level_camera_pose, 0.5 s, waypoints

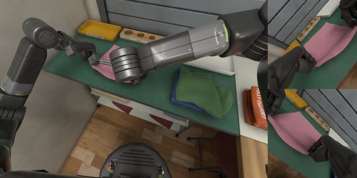R -7 402 294, 0 100 -1, 26 1 97, 0, tips 15 41 124, 22 52 126, 7 53 124, -13 47 122, -28 49 109. L -201 402 393, 0 100 0, -63 0 -78, 0, tips 15 -46 121, 22 -49 125, 3 -48 126, -13 -47 122, -28 -49 109. Base. Head 5 50. Camera 1258, -1 86 52, 100 1 0
R498600324500600499526501597000t500500500i500500500m500500500r500500500l500500500 L450600348500600500437500422000t500500500i500500500m500500500r500500500l500500500 B500500500 E500500

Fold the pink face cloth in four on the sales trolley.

R499598326t507542473i496472485m498489495 L451598351t506468480i495526486m503513492r500499500
